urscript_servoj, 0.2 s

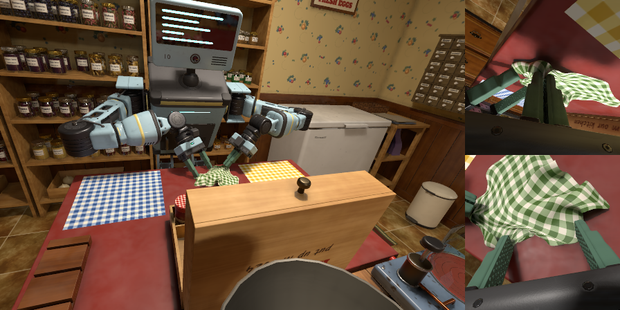R joints 115 29 -86 137 -134 79 69, 429 4 17, 52 44 -74, 64 -76 0, 74. L joints 116 61 -82 134 -90 50 9, 421 106 31, 18 -66 -73, 91 40 -14, 2. Torso joints 311. Base. Camera 1152 -178 468, -83 34 -45, 33 94 11
servoj([2.0083, 0.5107, -1.4934, 2.3848, -2.3398, 1.3728, 1.2020]) # right
rq_move(85) # right
servoj([2.0170, 1.0629, -1.4258, 2.3458, -1.5739, 0.8789, 0.1622]) # left
rq_move(251) # left
set_torso([0.311])
set_base([0.000, 0.000, 0.0000])

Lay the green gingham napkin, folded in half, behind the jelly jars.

servoj([2.0045, 0.5059, -1.5016, 2.3781, -2.3404, 1.3750, 1.2001]) # right
rq_move(84) # right
servoj([2.0129, 1.0693, -1.4253, 2.3447, -1.5684, 0.8769, 0.1425]) # left
rq_move(255) # left
